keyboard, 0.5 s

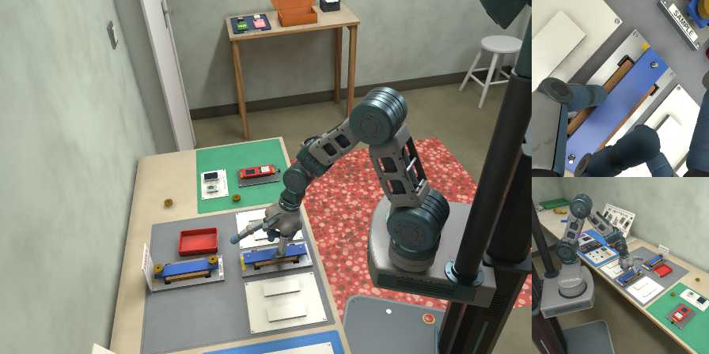R -51 940 862, -32 95 -4, -14 0 99, 49, tips 0 -33 158, 119 0 143, 0 35 157, 23 0 98. Base. Camera 1004, -5 62 78, 100 8 0

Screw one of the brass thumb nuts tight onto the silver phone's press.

> a87 r20 w69 i1 e7 j3
